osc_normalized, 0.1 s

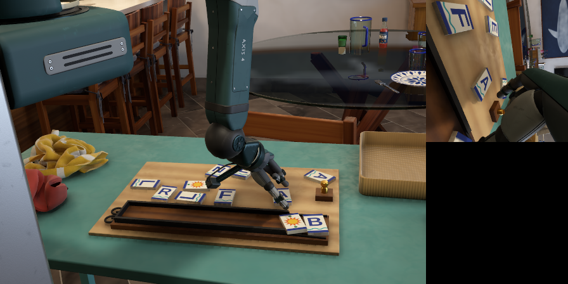R 532 -61 66, 31 -49 -82, 85 53 0, 56, tips 15 -2 125, 15 95 126, 6 44 74. Base. Camera -256 -573 590, 68 62 -39, 65 -76 -7

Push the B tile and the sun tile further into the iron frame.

[-0.085, -0.074, 0.003, -0.064, -0.040, 0.001, -0.16, 0.000, 0.000, 0.000, 0.000, 0.000, 0.000, 0.000, 0.000, 0.000, 0.000, 0.000, 0.000]
